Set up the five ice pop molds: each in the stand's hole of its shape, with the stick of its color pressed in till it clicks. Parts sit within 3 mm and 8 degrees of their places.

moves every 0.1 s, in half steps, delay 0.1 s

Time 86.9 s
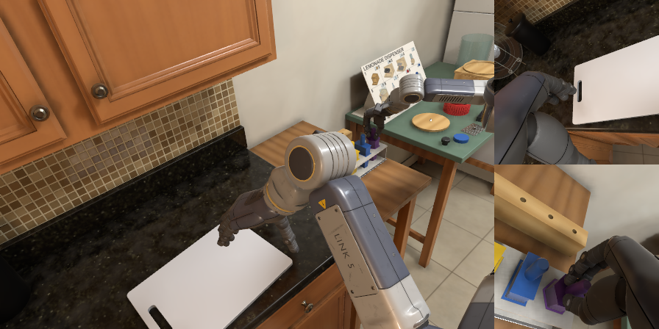C536 R590674508500600500452500588011t515534624i524559625m506562625r490543556l478542551e681632475 L491619352500600500591500458096t515512623i521394624m504394625r487393622l472396602e532611279

R502470500t500483500i501515500m500516500r500499502
R503436496t500479499i500519500m500518499r500498506l500499504
R511414486t500486500i500514500m500512500r500499504l500499503e506452511
R520408472i499507500r500498507l501498506
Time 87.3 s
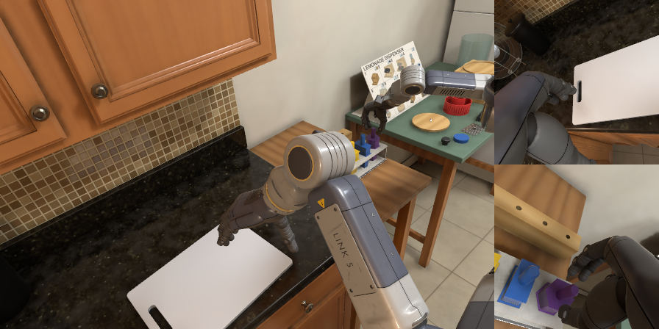C536 R591662507500600500452500588049t515515624i524578625m506579625r490541560l478540554e682626477 L491619353500600500591500458096t515512623i521394624m504394625r487393622l472396602e532611279

R534416454l501499504
R543430441r500499504l501499504e524484483
R540446447e515508485
R531462461r500500501l500500502e504518493
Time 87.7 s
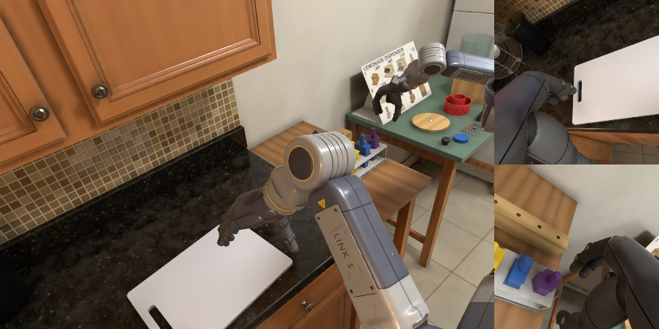C536 R598648497500600500452500588051t515514624i524579625m506580626r490540565l479539558e686621474 L491619353500600500591500458096t515512623i521394624m504394625r487393622l472396602e532611279

R517482479e500514498
hold
hold
hold
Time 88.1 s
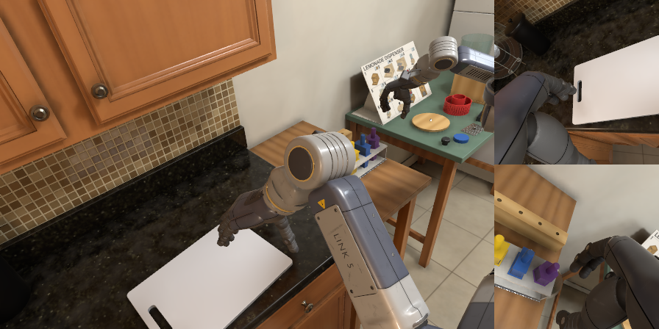C536 R601644494500600500452500588051t515514624i524579625m506580626r490540566l479539560e686624473 L491619353500600500591500458096t515512623i521394624m504394625r487393622l472396602e532611279

R502498498
hold
hold
hold
hold
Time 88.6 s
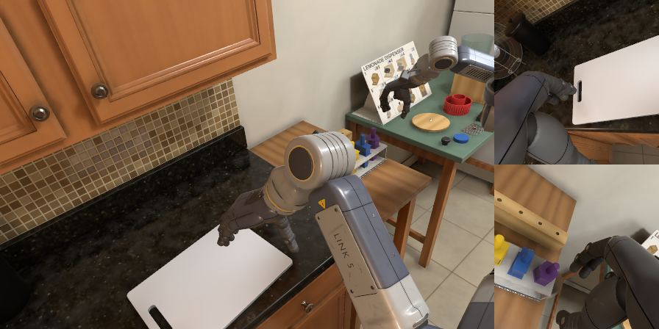C536 R601644494500600500452500588051t515514624i524579625m506580626r490540566l479539560e686624473 L491619353500600500591500458096t515512623i521394624m504394625r487393622l472396602e532611279

hold
hold
hold
hold
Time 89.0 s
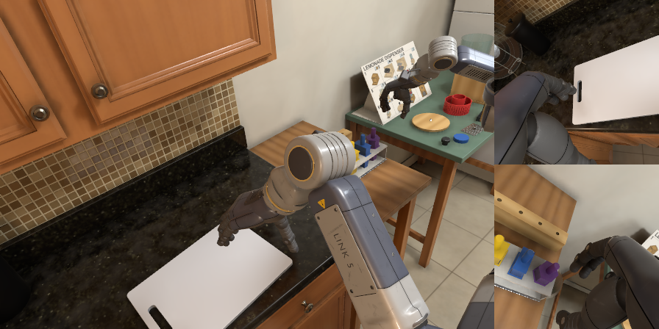C536 R601644494500600500452500588051t515514624i524579625m506580626r490540566l479539560e686624473 L491619353500600500591500458096t515512623i521394624m504394625r487393622l472396602e532611279

hold
hold
hold
hold
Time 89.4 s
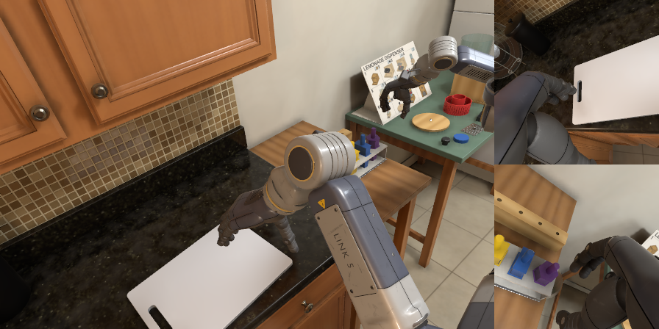C536 R601644494500600500452500588051t515514624i524579625m506580626r490540566l479539560e686624473 L491619353500600500591500458096t515512623i521394624m504394625r488393622l472396602e532611279

done
